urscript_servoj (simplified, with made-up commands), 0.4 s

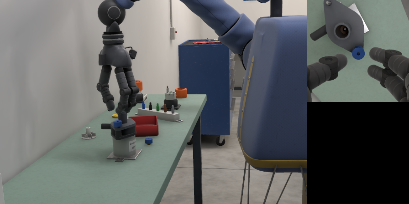R joints 135 -5 -105 101 -61 40 61, 556 274 169, 0 0 -100, -75 66 0, 32, tips 0 -28 176, 15 27 178, -15 27 178. Torso joints 506. Base. Camera 338 1512 435, 9 -98 -20, -100 -8 -4
servoj([2.3607, -0.0805, -1.8349, 1.7667, -1.0610, 0.6964, 1.0734])
rq_move(201)
set_thumb([0.000, -0.028, 0.176])
set_index([0.015, 0.027, 0.178])
set_middle([-0.015, 0.027, 0.178])
set_torso([0.506])
set_base([0.000, 0.000, 0.0000])

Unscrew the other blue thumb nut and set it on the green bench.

servoj([2.3529, -0.0801, -1.8358, 1.7727, -1.0578, 0.6825, 1.0785])
rq_move(200)
